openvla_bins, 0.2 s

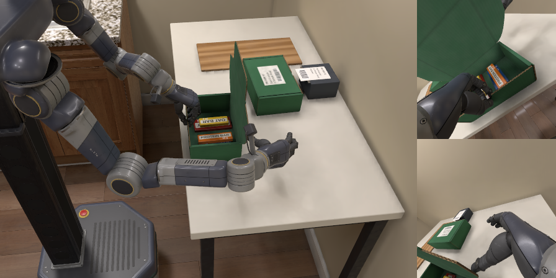R 178 -4 1175, -6 -34 94, 100 -5 5, 96, tips 15 -12 123, 21 106 124, 4 106 125, -13 107 122, -28 104 102. L -68 -59 1341, 1 71 70, -100 6 -4, 0, tips 17 -40 125, 28 -52 125, 4 -52 124, -12 -52 121, -27 -52 109. Base. Camera 973, 0 -71 -71

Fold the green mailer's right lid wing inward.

129 129 128 128 128 128 255 128 128 128 128 128 128 128 128 128 128 128 128 128 128 128 128 128 128 128 128 128 0 128 128 128 128 128 128 128 128 128 128 128 128 128 128 128 128 128 128
